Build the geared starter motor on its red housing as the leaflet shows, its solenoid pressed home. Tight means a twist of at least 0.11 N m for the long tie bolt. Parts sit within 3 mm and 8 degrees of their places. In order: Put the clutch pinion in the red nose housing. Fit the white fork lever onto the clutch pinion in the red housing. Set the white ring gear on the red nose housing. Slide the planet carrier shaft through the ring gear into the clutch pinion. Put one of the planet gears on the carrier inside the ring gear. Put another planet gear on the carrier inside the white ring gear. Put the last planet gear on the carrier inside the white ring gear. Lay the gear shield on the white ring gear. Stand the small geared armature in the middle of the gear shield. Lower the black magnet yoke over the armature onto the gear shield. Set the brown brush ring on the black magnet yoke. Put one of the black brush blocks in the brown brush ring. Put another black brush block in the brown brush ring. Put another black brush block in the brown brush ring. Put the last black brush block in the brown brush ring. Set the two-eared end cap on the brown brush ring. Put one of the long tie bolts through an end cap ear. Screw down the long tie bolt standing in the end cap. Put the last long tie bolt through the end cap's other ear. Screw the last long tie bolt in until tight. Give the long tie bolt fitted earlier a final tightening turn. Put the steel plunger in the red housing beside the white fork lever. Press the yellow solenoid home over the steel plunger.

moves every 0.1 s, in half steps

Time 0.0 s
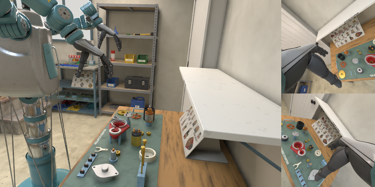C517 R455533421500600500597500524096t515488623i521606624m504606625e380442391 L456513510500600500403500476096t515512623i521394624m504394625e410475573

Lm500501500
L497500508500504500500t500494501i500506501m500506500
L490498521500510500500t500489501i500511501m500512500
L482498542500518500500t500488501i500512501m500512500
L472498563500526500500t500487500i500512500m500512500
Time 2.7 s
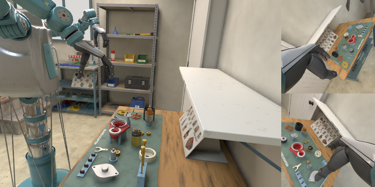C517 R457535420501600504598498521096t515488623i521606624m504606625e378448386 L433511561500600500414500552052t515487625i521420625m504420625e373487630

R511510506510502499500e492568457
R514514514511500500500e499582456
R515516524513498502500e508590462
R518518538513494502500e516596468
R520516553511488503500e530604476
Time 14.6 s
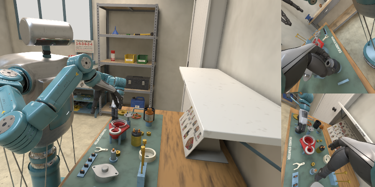C517 R466570426500600500581500559096t515488623i521606624m504606625e418563359 L466615498500600500500500600026t515474624i521432625m504433625e438577585

Lt502477493i499516495
hold
Lt503476492
Li499516495
hold
L499496499
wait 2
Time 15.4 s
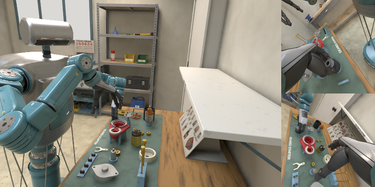C517 R466570426500600500581500559096t515488623i521606624m504606625e418563359 L466615497500600500500500600026t515474624i521432625m504433625e438577585

L500496500
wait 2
L500480500
L500462500
L501450499
L503444494500496500500
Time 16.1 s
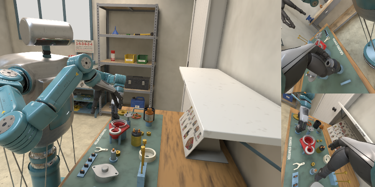C517 R466570426500600500581500559096t515488623i521606624m504606625e418563359 L466608497501600500500500600026t515474624i521432625m504433625e440575585

L506438477500490500500
L509436461500482500500
L515432444500474500500
L519430434500468500500
L521446427500464500500
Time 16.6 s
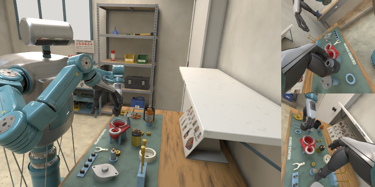C517 R466570426500600500581500559096t515488623i521606624m504606625e418563359 L469592486500600500481500598026t515474624i521432625m504433625e451571574

L521468424499462501500e546484427
L519494425499464501500e535494430
L519510431500466500500
L515514446499474499500
L509510466499484499500
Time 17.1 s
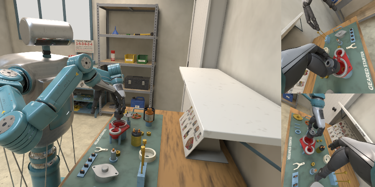C517 R466570426500600500581500559096t515488623i521606624m504606625e418563359 L475590468500600500453500588026t515474624i521432625m504433625e459570557

L504506485499492499500
hold
hold
hold
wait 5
L499500501
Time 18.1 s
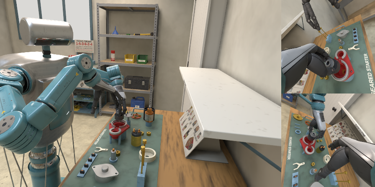C517 R466570426500600500581500559096t515488623i521606624m504606625e418563359 L475591466500600499450501586026t515474624i521432625m504433625e460571555

hold
hold
hold
L501508501
L500518503
L500526503
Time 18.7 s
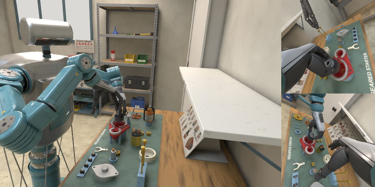C517 R466570426500600500581500559096t515488623i521606624m504606625e418563359 L475594467500600500450501586026t515474624i521432625m504433625e459572556

L500524503499500501500
L500526503
L500526503
L499522501
L499516501t504476493i499517495m500508497
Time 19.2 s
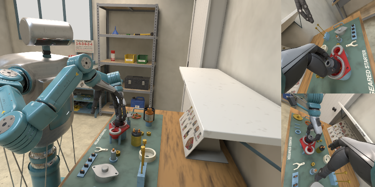C517 R466570426500600500581500559096t515488623i521606624m504606625e418563359 L475601467499600499450501586026t515474624i521432625m504433625e457576558

L500514500
L500516500
L500518500
L500518500
L500510500
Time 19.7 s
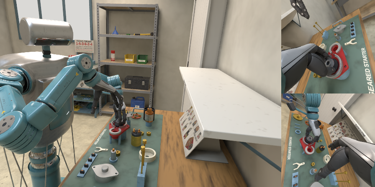C517 R466570426500600500581500559096t515488623i521606624m504606625e418563359 L475606467500600499450501586026t516474624i521432625m504433625e455579558

L500502500
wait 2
L500500500t501488497i499509498m500504499
Lt500501500i500501500m500501500
Li500499500m500499500
Lt500501500i500498500m500498500
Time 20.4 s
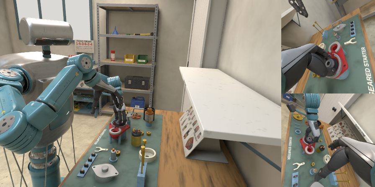C517 R466570426500600500581500559096t515488623i521606624m504606625e418563359 L475607467500600499450501586029t516476625i521431625m504433625e455579558

Lt500501500i500498500m500497500
Lt500502500i500498500m500497500
Lt500507500i500494500m500492500
Lt500508500i500494500m501492500
Li500497500m501495500
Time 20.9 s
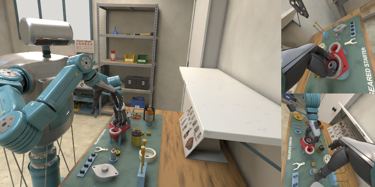C517 R466570426500600500581500559096t515488623i521606624m504606625e418563359 L475606467500600499450501586036t515478624i521425625m504427625e455579558

Lt500507500
Lt500508500i500498500m500496501
Lt500509500m500495501
Lt500509501i499497500m500494501
Lt500510501
Lm500493501
Lt500511501i500497500
Lt500512501m499492501
hold
Ri499500500m500493500 Lt500511501i501497501m499494502
